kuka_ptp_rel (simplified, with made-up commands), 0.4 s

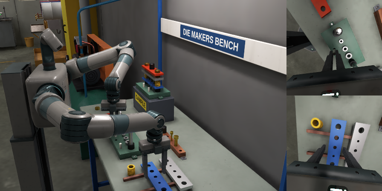R joints 113 68 -123 104 -84 77 109, 547 -475 48, 0 0 -100, 97 24 0, 75. L joints 110 -4 -101 113 -76 71 15, 382 -131 99, 0 0 -100, 99 -13 0, 11. Torso joints 669. Base. Camera 394 -1531 832, 10 93 -36, 99 -11 -2

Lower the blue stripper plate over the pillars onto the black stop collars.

R: PTP_REL {A1 -1.83, A2 -0.52, A3 -0.23, A4 -0.66, A5 -0.74, A6 -1.80, A7 0.00}
L: PTP_REL {A1 -1.12, A2 -0.39, A3 -1.23, A4 0.00, A5 -1.53, A6 -0.77, A7 0.47}
L: GRIP(0.3)
